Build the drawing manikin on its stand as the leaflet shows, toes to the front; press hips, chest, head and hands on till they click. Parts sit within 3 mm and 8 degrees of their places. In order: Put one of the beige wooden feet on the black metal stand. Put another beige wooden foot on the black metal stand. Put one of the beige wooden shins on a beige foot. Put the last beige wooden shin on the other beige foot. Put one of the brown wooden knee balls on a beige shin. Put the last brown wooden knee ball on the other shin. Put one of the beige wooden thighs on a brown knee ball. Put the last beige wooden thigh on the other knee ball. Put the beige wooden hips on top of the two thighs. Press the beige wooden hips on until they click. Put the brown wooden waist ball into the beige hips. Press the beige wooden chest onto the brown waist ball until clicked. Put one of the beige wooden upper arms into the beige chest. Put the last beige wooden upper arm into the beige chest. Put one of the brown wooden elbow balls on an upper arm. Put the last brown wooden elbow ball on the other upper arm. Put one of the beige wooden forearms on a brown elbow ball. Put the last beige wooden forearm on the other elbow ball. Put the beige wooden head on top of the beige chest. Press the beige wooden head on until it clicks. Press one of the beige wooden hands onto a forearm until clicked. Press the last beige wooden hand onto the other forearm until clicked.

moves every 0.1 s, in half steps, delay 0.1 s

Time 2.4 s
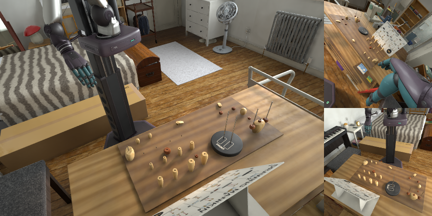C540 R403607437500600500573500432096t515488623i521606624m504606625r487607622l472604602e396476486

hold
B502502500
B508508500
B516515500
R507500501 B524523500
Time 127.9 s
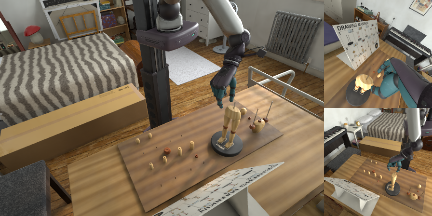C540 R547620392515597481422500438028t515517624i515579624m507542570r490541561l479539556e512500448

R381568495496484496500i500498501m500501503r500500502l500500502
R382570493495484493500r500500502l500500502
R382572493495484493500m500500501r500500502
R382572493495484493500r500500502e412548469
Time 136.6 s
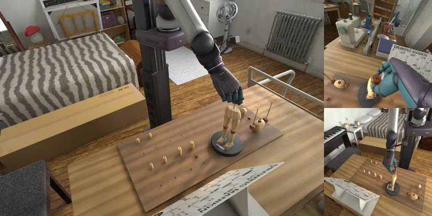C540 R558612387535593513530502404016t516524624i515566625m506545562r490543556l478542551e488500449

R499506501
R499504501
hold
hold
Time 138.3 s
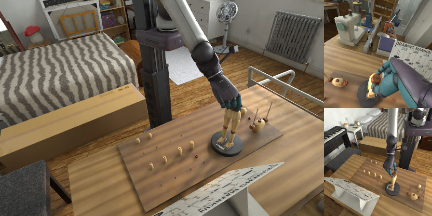C540 R558620387534593512530502404016t515524624i515566625m506545562r490543556l478542551e488504445

R499498501t500500501i501504501m500497511
Rt500485503i501519503m499506540r500499502l500499501
Rt500472501i504530501m499540558r500499504l501498503
Rt500468498i504527499m499556548r500497507l501497505
Rm501549521r500499507l500500505
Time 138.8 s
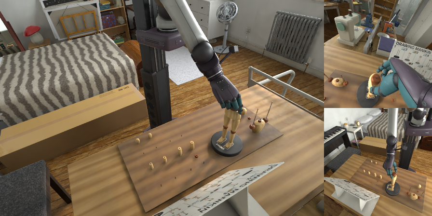C540 R557619386534593512529502404058t515503626i518591628m505562615r490541559l478540553e488504445

Ri502510497l500500505
Ri504508498m501514499r500501503
Rr500500502l501499503
Rt500499500
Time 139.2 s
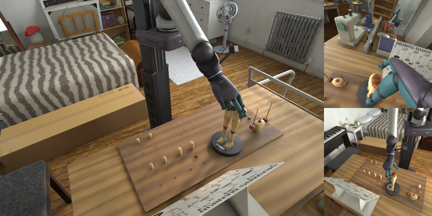C540 R558620387534593513530502405096t515488623i522604625m506603626r490541565l478539558e488504445

R500494503t500510501i501493501m500494500
R502476504499500499500t500513501i500486501m500488500
R509460508496498502500t500514501i500486501m500489500
R538470521493496510500i500489500m500489500
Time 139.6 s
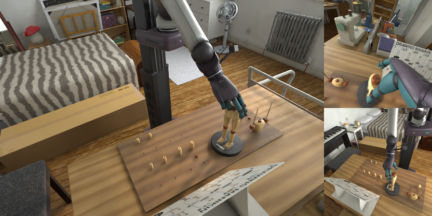C540 R558618387535593512530501404083t515497624i523594626m506597626r490540566l479539560e489502447

R574494535491492522500t500506501i500489500m500488500
R598522543490490529500t500500498i500497500m500489500
R604536546487490532500t500501498i500496500m500495500
R601544546487490532500t500507499m500497500
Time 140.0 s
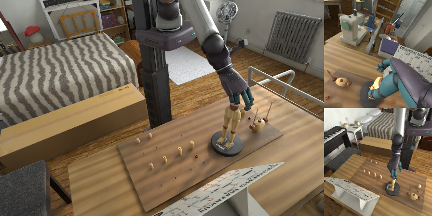C540 R569618392523597509534501406064t515505625i523584626m506583626r490540566l479539560e515497452

R601544546486490530500t500502500m500497499r500500499l500500499
R604548546486488530500t500504500m500499500r499500500l500501500
R607554549485488532500i500499500m500498500r500500499
R606558547485488532500t500504500m500501500r500500501
